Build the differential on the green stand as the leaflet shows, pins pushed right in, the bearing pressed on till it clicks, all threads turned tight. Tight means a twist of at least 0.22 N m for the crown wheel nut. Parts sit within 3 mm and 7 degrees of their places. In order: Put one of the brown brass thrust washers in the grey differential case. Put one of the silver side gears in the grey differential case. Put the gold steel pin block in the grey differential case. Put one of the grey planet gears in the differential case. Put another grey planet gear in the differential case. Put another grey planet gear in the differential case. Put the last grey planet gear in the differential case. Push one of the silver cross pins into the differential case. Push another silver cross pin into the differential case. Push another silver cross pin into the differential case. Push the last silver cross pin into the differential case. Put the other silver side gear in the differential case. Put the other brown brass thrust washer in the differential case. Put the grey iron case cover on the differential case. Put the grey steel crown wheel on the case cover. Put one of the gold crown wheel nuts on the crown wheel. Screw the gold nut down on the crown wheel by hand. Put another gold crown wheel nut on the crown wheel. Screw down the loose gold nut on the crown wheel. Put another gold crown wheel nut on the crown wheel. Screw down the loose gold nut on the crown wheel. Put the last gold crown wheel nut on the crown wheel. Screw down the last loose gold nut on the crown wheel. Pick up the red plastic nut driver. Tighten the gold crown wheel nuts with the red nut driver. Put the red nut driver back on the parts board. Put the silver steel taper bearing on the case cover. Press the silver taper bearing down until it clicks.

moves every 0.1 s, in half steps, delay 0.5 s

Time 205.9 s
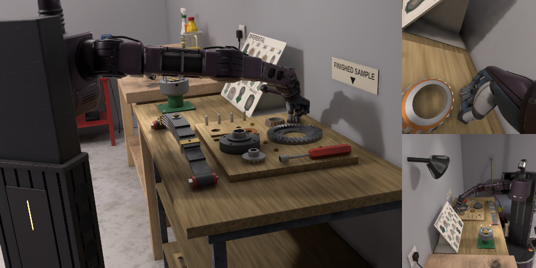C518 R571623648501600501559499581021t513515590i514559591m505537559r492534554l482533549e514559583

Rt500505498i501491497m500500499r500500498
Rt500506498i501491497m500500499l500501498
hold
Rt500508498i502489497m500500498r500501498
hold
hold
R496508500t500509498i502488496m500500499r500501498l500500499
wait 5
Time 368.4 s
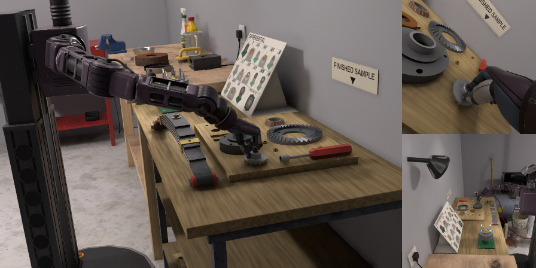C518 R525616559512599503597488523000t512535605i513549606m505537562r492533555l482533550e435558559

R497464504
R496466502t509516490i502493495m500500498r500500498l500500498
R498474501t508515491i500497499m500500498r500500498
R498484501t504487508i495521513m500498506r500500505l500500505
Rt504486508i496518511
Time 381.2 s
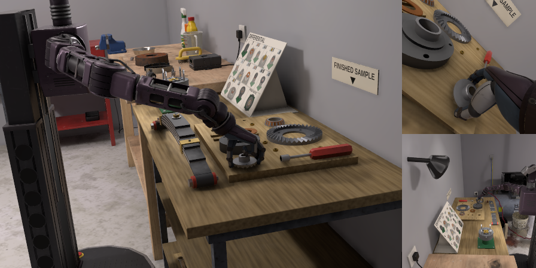C518 R521620555501600500597499523061t513503604i520576605m505576605r491534555l482533550e436558560

Rt506536476i497476492m500480493r500501498l500500498
Ri496479493l500500498
hold
Rt507538474m496483493r500501499l500501498
Ri498480492
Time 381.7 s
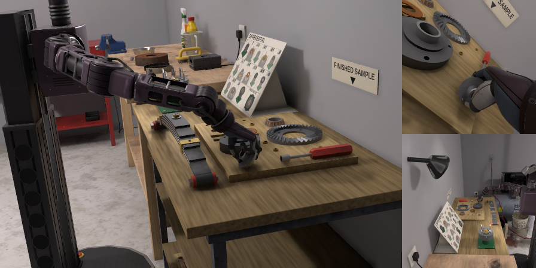C518 R520618555501600500597499523012t513531600i521557603m504555601r492533549l483533547e436558560

hold
hold
Rt506537474r499501500l500501499
hold
hold
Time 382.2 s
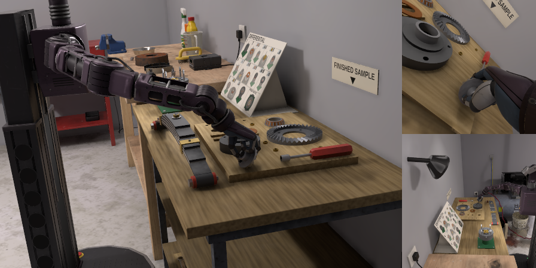C518 R521618555501600499597499523011t513530601i518554603m508553601r492534548l482533544e436558560

R500514504t504527486i497487496m497488496
R502508504t501507497i499497499m499497499
R502504504t500498500i500501500m500501500
R500502504t501499500
R500500504t500498500i500502500m501503501
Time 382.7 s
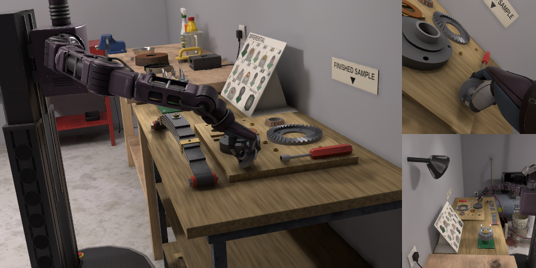C518 R520618555501600499597499523010t513530601i521553604m508553601r491535547l482535543e436558560

Rt501498500i500504500m501504500
Rt500480502i501518501m501519502r501498503l500499503
R497498504500500500500t500475503i500521501m499524503r500498506
Rt500476502i499521500m498522503r500500504l501498505
Rt500488500i497512499m497514501r500500503l500500503
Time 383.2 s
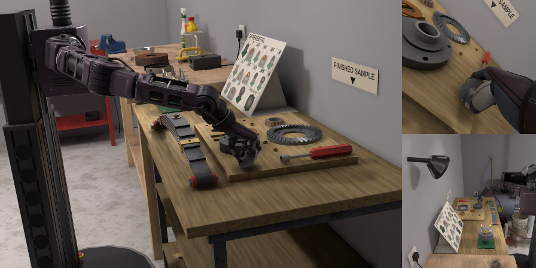C518 R521618555500600500597500523015t513527602i521555604m508554601r491535547l482535543e435557560

Rt500499500i498499500m495506500r500500502
Rt500504500i499493500m497498500r500500502l500500501
Rm499491500r500500502l500500501
Rt500503500i500496500m501490500r500500502
Rl500500501
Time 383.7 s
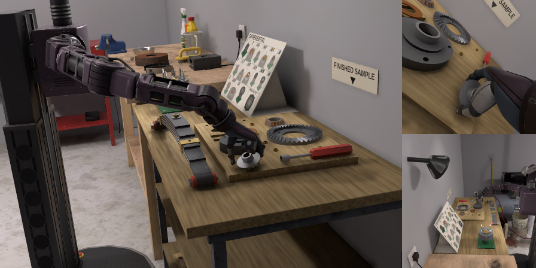C518 R521618556500600500597500523064t513503604i521579605m508580605r492534552l482533547e435557560

R498500501t500493500i500507500m500502500
R499502503t500484499i500514500m500515500l501499501
R502506504m500518500l501499501
R504508503m500511500
R504506503i500503499m500502500
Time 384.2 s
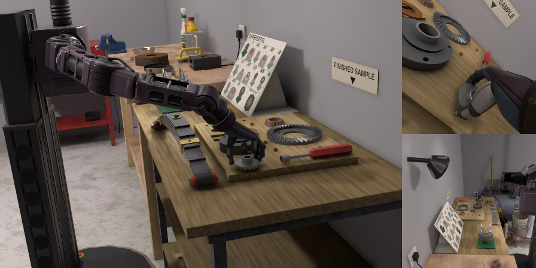C518 R521618556500600500597500523057t513505604i520573605m505577605r492534555l481534549e435557560

hold
hold
Ri500501500
hold
hold
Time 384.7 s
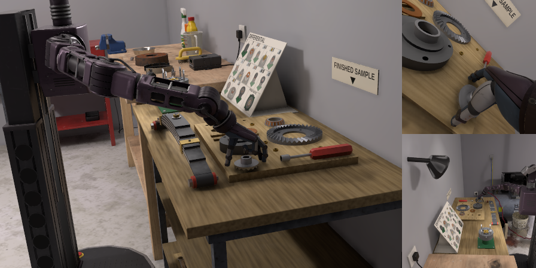C518 R522619555500600500597500523081t513490603i520587605m506591605r492534555l482533550e437558561

hold
hold
hold
R498488501
R498476501
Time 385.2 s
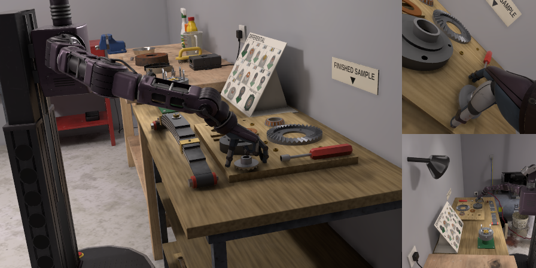C518 R522619556500600500597500523081t513489603i520589604m505590605r492534555l482533550e437558561

R497466495
R497466488
R498474481
R498484483
R497492490
hold
R498498501
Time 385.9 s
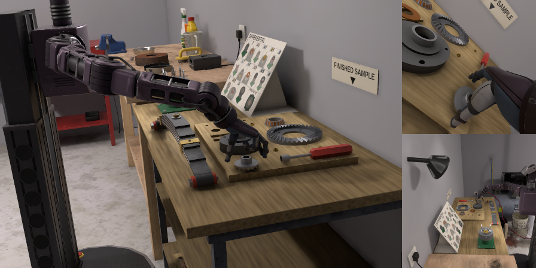C518 R522614554500600500597500523081t513489603i520589604m505590605r492534555l482533550e436556560

hold
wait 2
Ri499500500m499494500
Ri496500500m499474496
Ri494500500m499454479
Ri494500500m500455465
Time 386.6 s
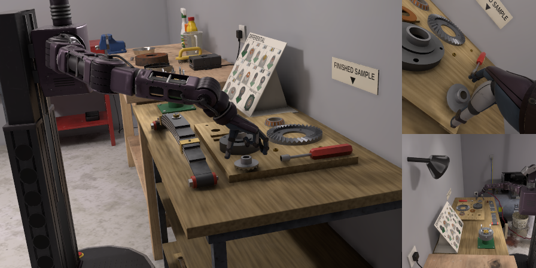C518 R522612551500600500597500523081t513489603i520589604m505590605r492534555l482533550e436556560

Rm500472462
Rm500490479
Rm501498492
Rm501500496
Rt500505501i500495501
R498506501t500512501i500488501m500500497
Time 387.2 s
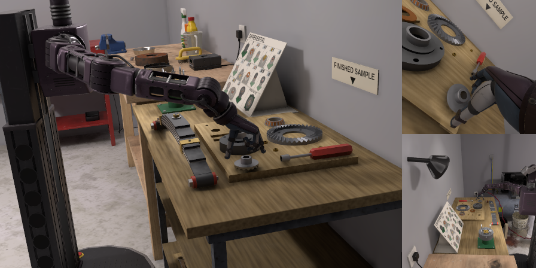C518 R522612552500600500597500523062t513489603i514588604m504539574r492534555l482533550e436556560

R498516501t500512501i500488501
R499520503t500513500i500492499
R499518503t500512500i500492499
R497510504t500513500i500490500
R496504502t500504500i500497500
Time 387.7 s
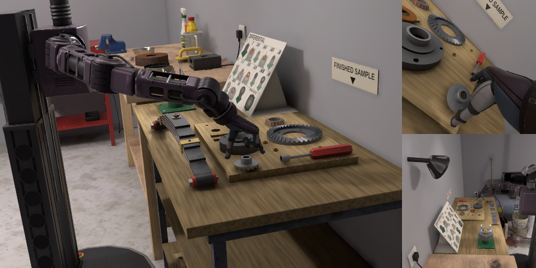C518 R522613551500600500597500523053t513494604i513582606m505537563r492534555l482533550e437556561

Rt500509499i500492499m500500498r500500499l500500499
Rt500507499i500493499m500500497r500500498l500500498
hold
Rt501508499i501492499m500500497r500500498l500500498
Rt501508499i501492499r500500498
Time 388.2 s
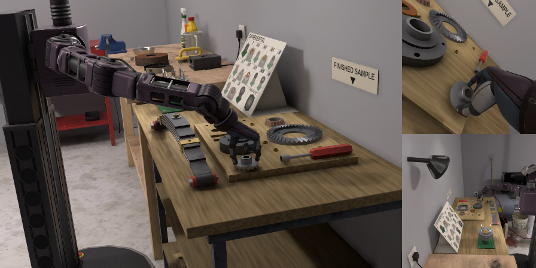C518 R522616552500600500597500523030t513510605i513569606m505537563r492534555l482533550e437558561

Rt501509499i501491499m500500497r500500498l500501498
Rt500509499i500492499r500500498
Rt500507499i500493499m500500497r500500498l501501498
Rt500505500i500496500r500500498
Rt500503500i500497500r500501498l500501498
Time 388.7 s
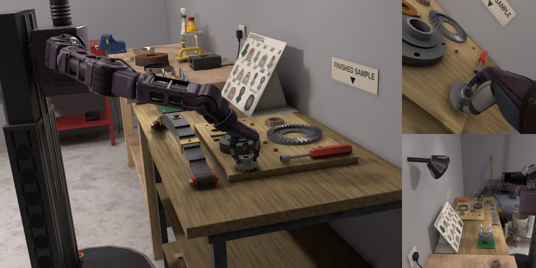C518 R522616551500600500597500523016t513519603i513560604m505537559r492534553l482533547e437558561

Rt500501500i500499500r500501499l500500499
Rt500504499i501496499m500500502r500501500l500500501
Rt501514496i502486496
Rt502518495i503482495m500500501l500500501
Rt502520494i503480494
Rt502521494i503480494m500500499
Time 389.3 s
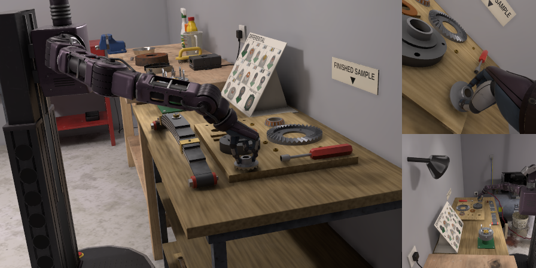C518 R522616551500600500597500523015t513520604i513559605m505537555r492534549l482534544e437558561

Rt502522493i502479493r500501499l500500499
Rt503523492i502478492m500500499
Rt504524492i503477492
Rt505525491i505476491
Rt504526490i504475490m500501499
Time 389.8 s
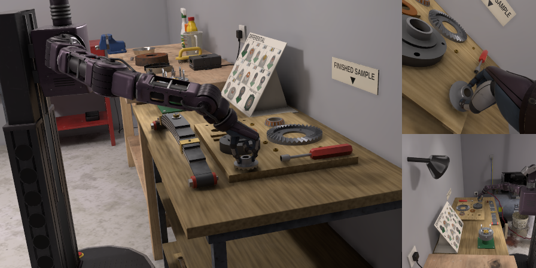C518 R522616551500600500597500523013t512522604i514557605m505537556r492535550l482534546e437558561

Rt504520491i500481491r499500499l500501499
Rt503513494i496491496
Rt501491506i494512505m500499508r500498506l501499506
Rt503492506i497508505m500499508r500498507l501498506
Rt504495505i499505504
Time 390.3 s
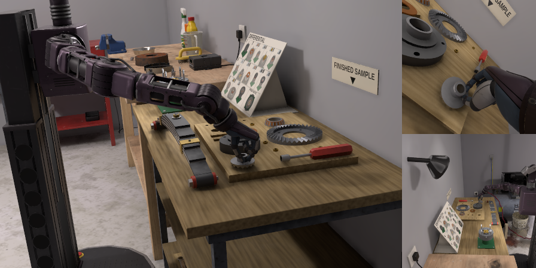C518 R522617551500600500597500523000t513538599i521541600m505537555r492536549l482534545e437558561

Rt502502501i500499501
Rt501505500i501495500
R497486504i500494500
R497474504
R493468512t501511496i502488496m500500499r500500499
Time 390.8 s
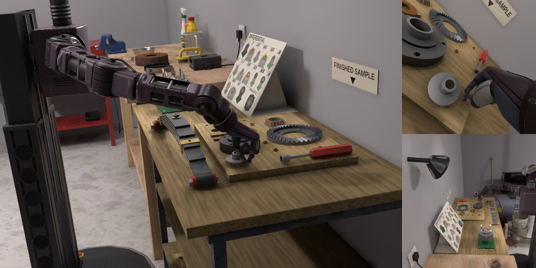C518 R522617551500600500597500523000t512532604i513549605m505537562r492533555l482533550e437558561

R485470525t502519492i504482492m500500497r500500497l500500498
R480474536t501510497i502491497l501500498
R477480544t501505498i501496498m500500497l501500498
R478488542m500500497r500500498l500500498
R483492530i501496498
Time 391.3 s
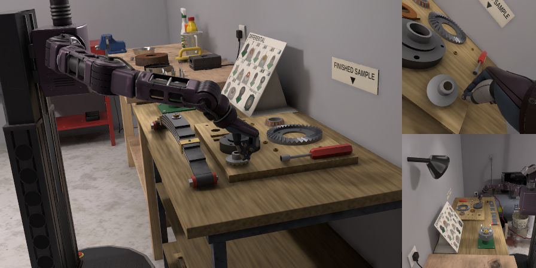C518 R522613552500600500597500523000t513535605i514545606m505537562r491533555l482533550e437557561

R491496518t501504498m500500498r500501498
Ri501496499l500501499
hold
hold
hold
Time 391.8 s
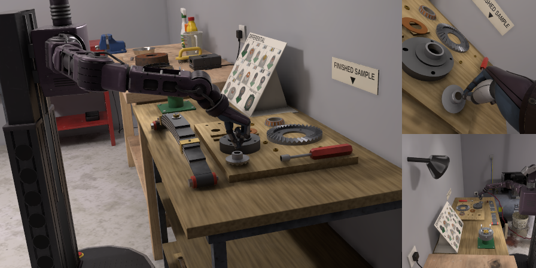C518 R517608561500600500597500523000t512536604i514545605m505537558r492533552l482533547e429553555

hold
Rt500499500i500502501m500499503r500500501
Rt500486503i499514503m499500517r500497509l501499503
Rt499472503i500533501m498513538r499505534l502497519
Rt501463501i503536499m498539544r497533550l499512540
Rt501466498i504532496m499547532r497551543l494542541
Rt501475496r499549520l493553524
Rr500531502l495545501
